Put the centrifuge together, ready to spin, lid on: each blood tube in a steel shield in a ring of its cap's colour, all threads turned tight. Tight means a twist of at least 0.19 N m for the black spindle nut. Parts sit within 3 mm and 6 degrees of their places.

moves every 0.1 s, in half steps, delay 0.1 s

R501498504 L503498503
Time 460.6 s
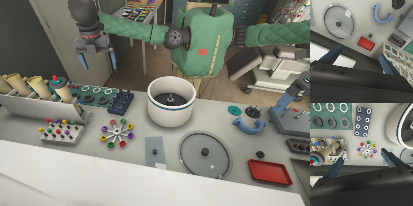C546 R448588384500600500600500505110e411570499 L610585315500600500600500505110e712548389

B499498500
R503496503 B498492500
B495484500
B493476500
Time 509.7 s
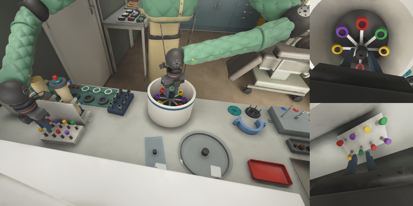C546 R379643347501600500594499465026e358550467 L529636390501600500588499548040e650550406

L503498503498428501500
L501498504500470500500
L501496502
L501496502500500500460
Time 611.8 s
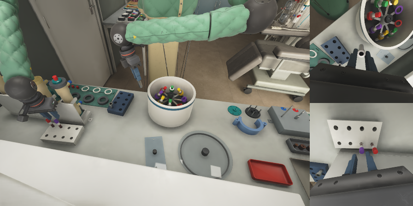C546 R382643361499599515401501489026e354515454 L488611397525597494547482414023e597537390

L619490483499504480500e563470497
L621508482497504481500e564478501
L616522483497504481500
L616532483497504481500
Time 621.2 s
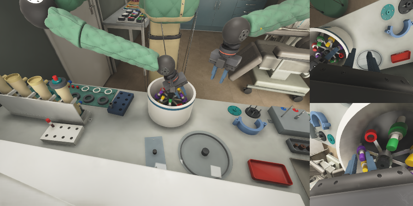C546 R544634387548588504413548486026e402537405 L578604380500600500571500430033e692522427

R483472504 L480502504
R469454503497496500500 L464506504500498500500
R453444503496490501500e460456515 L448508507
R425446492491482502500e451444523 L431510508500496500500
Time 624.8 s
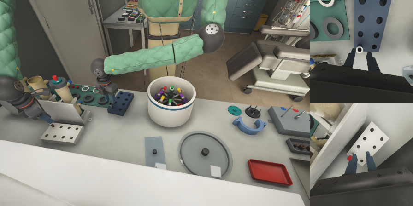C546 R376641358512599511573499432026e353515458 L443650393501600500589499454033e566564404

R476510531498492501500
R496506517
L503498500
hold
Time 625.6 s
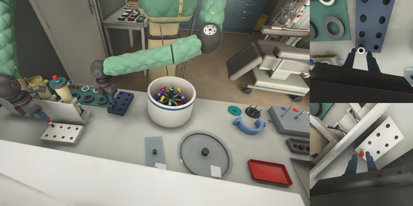C546 R371643362510599511577499436026e351515461 L443650393500600500589500454033e565564404

R505494503 L505494503
hold
R503494503
hold
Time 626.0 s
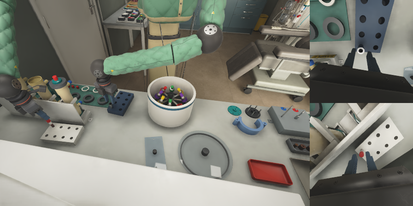C546 R371643363510599511577499436026e351515461 L443650394500600500589500454033e566564404

hold
L500506503
L497516503
L500522503
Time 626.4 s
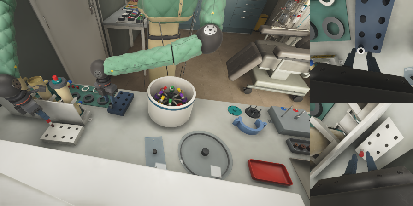C546 R371643363510599511577499436026e351515461 L443652394500600500589500454033e565565404

L501518502
L503512503
hold
hold
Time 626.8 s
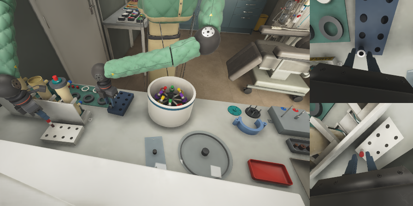C546 R371643363510599511577499436026e351515461 L443655394500600500589499454033e565566405

L501498502500500500467
hold
hold
hold
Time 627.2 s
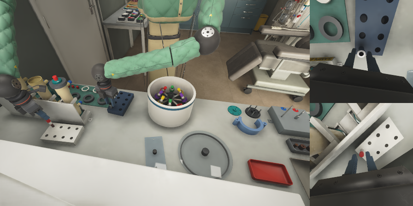C546 R371643363510599511577499436026e351515461 L443655394501600500589499454023e565567406

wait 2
L501494502
L501482502
L503466503
L503444503e494476490
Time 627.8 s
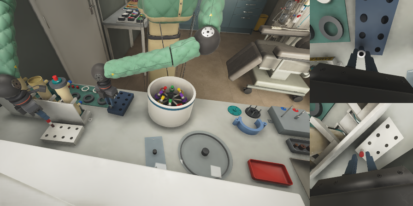C546 R371643363510599511577499436026e351515461 L442653393501600500589499454022e565565405

L508426501499502498500e499466483
L533422499495504497500e518464477
L561428498493506495500e541460471
L586432496491508492500
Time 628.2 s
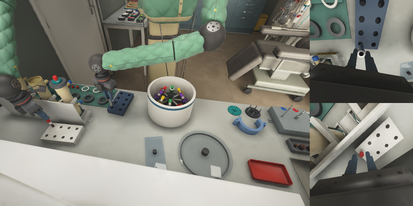C546 R371643363511599511577499436026e351515461 L445641393501600498588498453022e568560401

L595432496489508491500
L598430496487510490500
L600430494485512489500e562440471
L601430496486512486500e559434474
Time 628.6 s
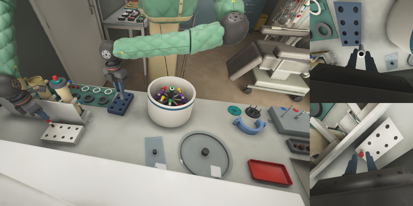C546 R371642363510599511577499436026e351515461 L465626392507599488584488447022e588546392

L598432496487510488500e559438480
L603436495487512488500e564440483
L610444494487512485500e567440486
L614462496487512485500e569450492
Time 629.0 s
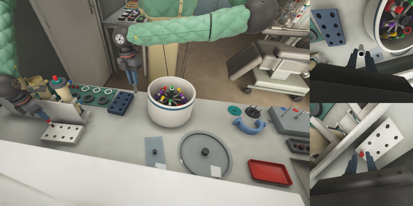C546 R371643363510599511577499436026e351515461 L483614391513597479579477443022e600536389

L617478496486510486500e571458498
L621500498486510486500e574472504
L618516497487510485500e569482507
L614532493488510486500e563486510
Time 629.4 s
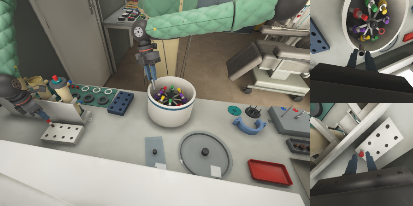C546 R371642363510599511577499436026e351515461 L507609390520593468571464440022e616526388

L608542488490508488500
L593550480491508489500
L573552472491506489500
L546542474
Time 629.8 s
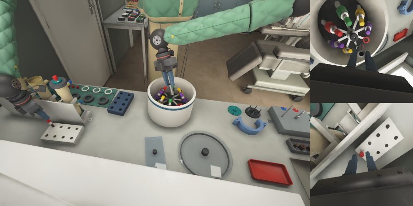C546 R371643363510599511577499436026e351515461 L528618387526588460564454439022e631524391

L524530482497502497500
L509512492
hold
L503496503
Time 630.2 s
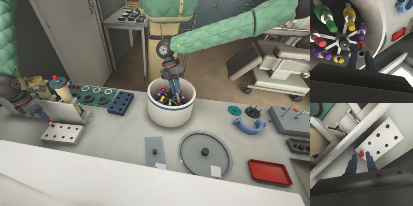C546 R371643363510599511577499436026e351515461 L535625382528586457561450438022e634526392

hold
hold
hold
L501498502
hold
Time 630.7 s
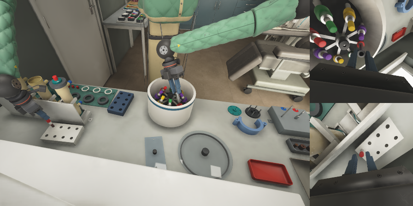C546 R371643363510599511577499436026e351515461 L535625382528586457561450438022e634526392

L501498502
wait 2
L504508499e490502498
R501498502 L505520493501498502500
R500510500 L508530488496486508500
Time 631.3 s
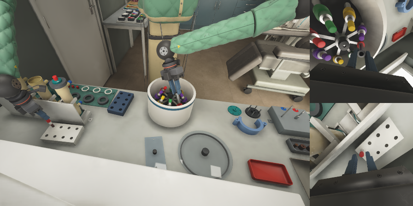C546 R371643363510599511577499436026e351515461 L535627381528586458561450439022e634527392

R500522500 L513534484492472512500
R501528502 L516540481489466517500
R501526502 L517542480489466517500e509552516
R501516502 L516534484490474513500e505538512
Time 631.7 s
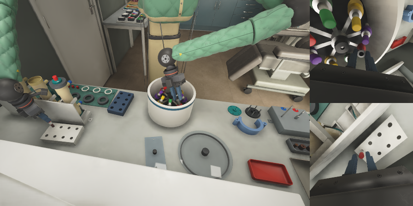C546 R371648362511599511577499436026e352517459 L537635378528587458576454454022e636534395

R500506503 L509522489494484508500
L503508497498492504500
R501498504
hold
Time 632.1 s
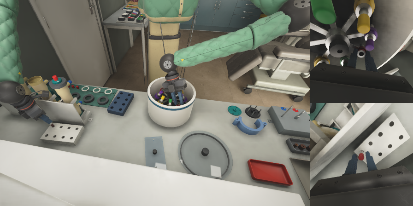C546 R371650362510599511577499436026e353518458 L538639376528587458582456464022e638539397

R503496503500500500474 L504498502500500500510
hold
hold
hold
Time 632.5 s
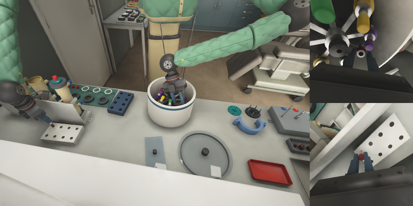C546 R371650362511599511577499436015e353518458 L539639376528587459582456464032e639539397

R501494502 L500496503
R501482502 L496486508
R501466502 L493470516
R503442503 L486446527
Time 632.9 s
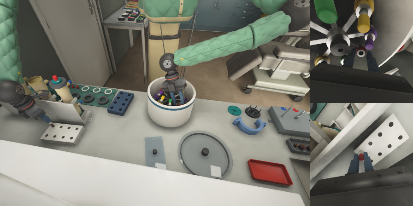C546 R370647362511599511577499436015e352517459 L538637377528587459582456464032e638539397

R508424501 L481428534e484472487
R526414491497500500500 L485432523501500502500e490470488
R547414481496498498500e502480490 L497444503503500503511e502472493
R571422479495498497500e504484483 L519460463507500505500e525474502
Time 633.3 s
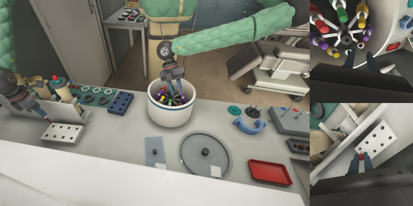C546 R374634361511599510577498436015e350513463 L535625381527587459583457464032e638534395

R590428482493500495500e506486482 L536468431512500508500e542472509
R603440492493500495500e506492485 L548478408516500510500e551476514
R605450503492500494500e506494485 L549486406516500510500e543480514
R609458515492500494500 L551500402517500511500e534490513
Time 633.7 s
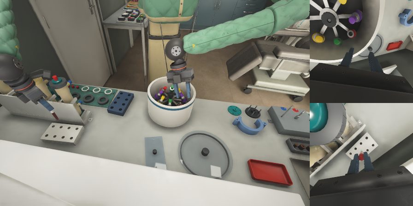C546 R395619358514599505577492437015e350509464 L543620363522592469585466460043e650526398

R610468522492500494500 L546516406519500513500e527508514
R611474527492500494500 L546538409519500513500e515522511
R615476528491500492500 L544554413519500513500e502532509
R614480530491500492500 L542568423516500513500e488544505
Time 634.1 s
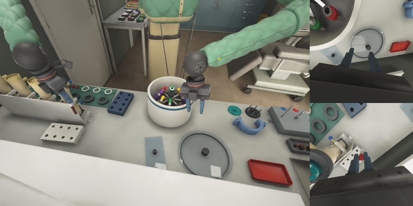C546 R417614362518598498577485437015e349508464 L552627344513597482587480456043e655529401

R612484531491500492500 L540576430516500513500e478552502
R615484534492500494500 L537584432516500513500e470558502
R612484534492500494500 L535580436516500513500e459560498
R612484534491500492500 L534578440513500510500e453560497
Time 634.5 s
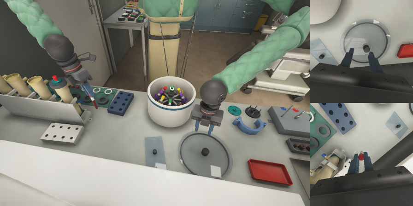C546 R438611368522597493576479438015e350508462 L559641331505600493589492455043e653536402

R615484534491500492500 L530572446512500508500e446556495
R614482533489500493500 L522556464507500505500
R614482530489500493500 L511536483
R613482528491500492500 L505516496
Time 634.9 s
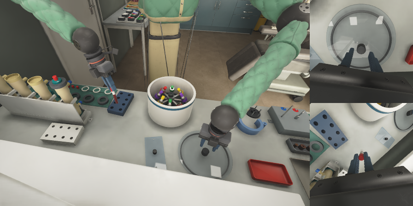C546 R461609374526596486575471440015e353509456 L564655321500600500589500454043e647545402

R617480527492498494500e539516431 L503504500
R613478523491500495500e543512427
R617482524491500495500e548516423
R616486526492500494500e552524425
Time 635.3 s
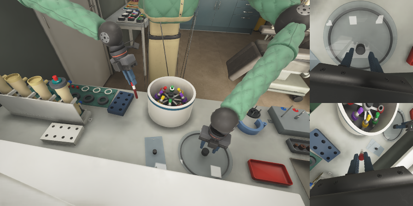C546 R484605378530593480573464442015e360512444 L564657321501600500589499454043e646547402

R615492528492500494500e558528423
R613500528491500495500e563536423
R614506530491500495500e571542422
R611518527492500494500e574550427
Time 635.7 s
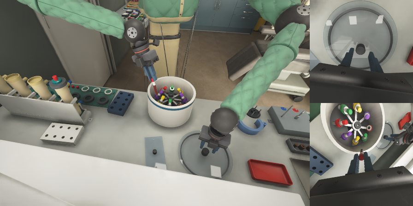C546 R510605384534590474572457445015e374519426 L564657320501600500589499454043e646547402

R609530521492500494500e580558430
R597544513493498495500e578562440
R575550502495500497500e568554453
R550544497496500498500e552544469
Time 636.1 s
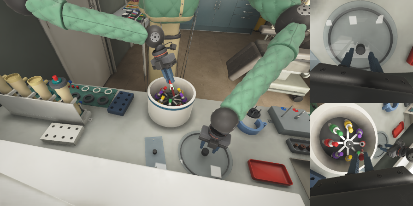C546 R530614386537588470570452447015e389531414 L564657320501600500589499454043e646547402

R527530495
R512512498
hold
hold
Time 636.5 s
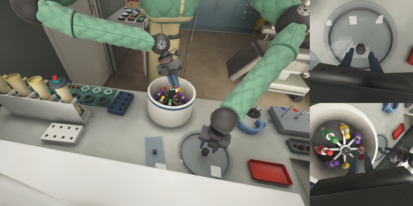C546 R533618385538587469570451448015e392535412 L564657321501600500589499454043e646547402

hold
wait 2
R501500502
hold
R501500502
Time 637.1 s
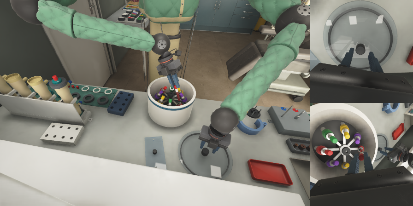C546 R533618385538587470570452448015e392535412 L564657320501600500589499454043e646547402

hold
hold
hold
R500502506
R498508507
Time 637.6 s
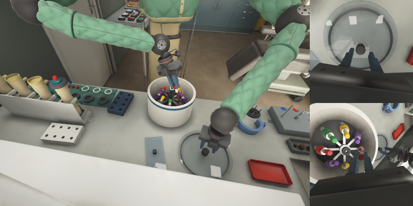C546 R533619385538587469570452448015e392535412 L564657321501600500589499454043e646547402

R500512503
R506516495
R512528487
R517540483
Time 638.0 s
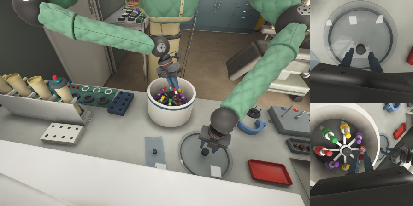C546 R533622385538587470570452448015e393537412 L564657321501600500589499454043e646547402

R518546477
R519552476e531524484
R519550476e531522484 L500502500
R516544479e528520487 L499508498
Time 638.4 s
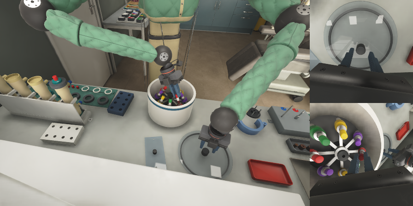C546 R536632380538588470570452448015e398542410 L564657321501600500589499454043e645547402

R514532486 L497514500
R511522491 L498520501
R508518494 L501526502
R508516494 L503528500
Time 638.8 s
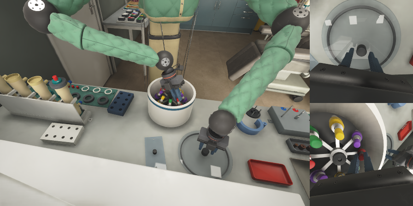C546 R537634379537588470570452448015e400543409 L564661320501600500589499454043e643550402

R503508497 L503522500
R501498502 L503512500
R500496503
hold
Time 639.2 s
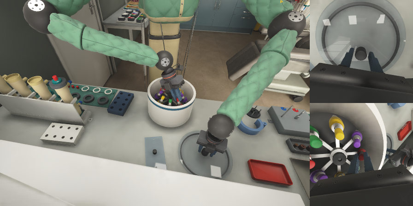C546 R537634378538588470570452448015e399543410 L564665320501600500589499454043e642552403

L501492504
R501498504499500498511 L501494504500500500460
L503496503500500500460
R503498503500500500500 L503496503500500500460
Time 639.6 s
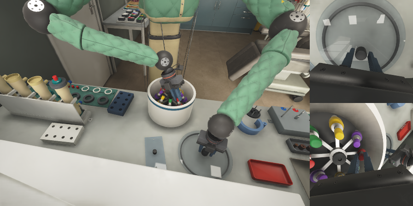C546 R537634379538587469570451448023e399543410 L564665320501600500589499454031e642552403

hold
R503494503 L501494502
R496482511 L501480502
R491466521 L500460503e494484492
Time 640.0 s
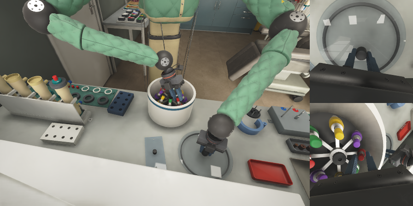C546 R537633379538587470570451448026e398543410 L564664320501600500589499454031e642551403

R485446528 L498428507e508468491
R476432533501500502540 L494404515e515460490
R454438520505500506540 L491386521e522452492
R433452504507500512540 L488380526e523446494
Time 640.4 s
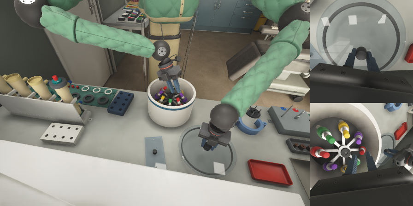C546 R533623384538588470570452447027e394538412 L563650322501600500589499454031e647544402

R412464488510500515540 L485382531e518452493
R394468479514500517522 L481384540e520452496
R383470476517500520500 L474392553e515458496
R386472476518500521500 L469408565e514462498
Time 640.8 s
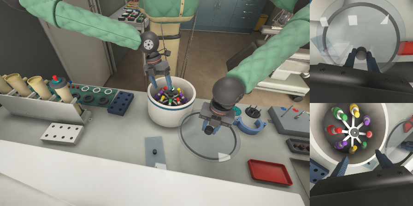C546 R513616381528593477574464444080e383525418 L559627329501600500589499454031e655532402

R386470476518500521500 L460430583
R384470474516500523500 L455458598
R383470476516500523500e471458527 L451486609e493508498
R386472476518500521500e477462525 L451502609e486516496
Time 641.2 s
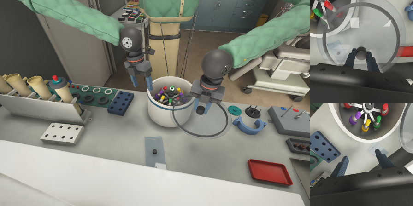C546 R486609375512599490579485441080e371511428 L550615349501600500589499454031e659526403

R393472475515500518500e478470524 L449506608e479520494
R398474476511500517500e481478524 L448504609e476524494
R423478483507500512500e486486517 L448498609e471520490
R448484491e492492509 L451496609e470516489
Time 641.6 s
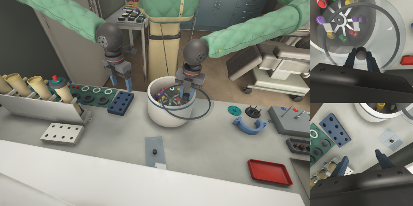C546 R467605370502600499580497440080e366506434 L540617368501600500589499454031e658528402

R476490497e502496499 L454498604500500500500
Re506504492 L459502592
L470510567
L482514541
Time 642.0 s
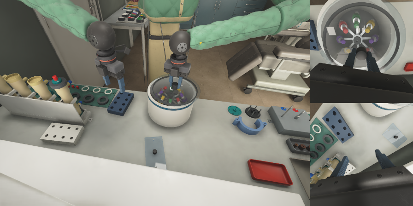C546 R462604369501600500580499440080e364504437 L531617388501600499589499455031e653531400

L494508518
hold
hold
hold
hold
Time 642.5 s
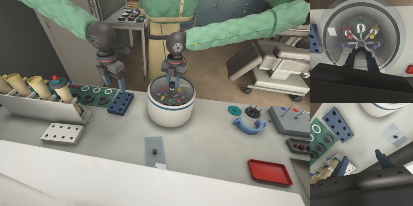C546 R462604369501600500580499440080e364504437 L529619391501600500589499454031e651534400

hold
R503496503
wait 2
L501508502
L498516501503500500500
L498518501
L501512502
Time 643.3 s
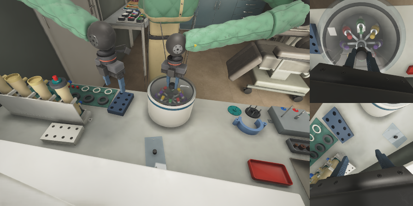C546 R463604369501600500580499440080e364504437 L529622391501600501589499454031e650535400

L503510503
L503508503500500500513
L501504502
hold
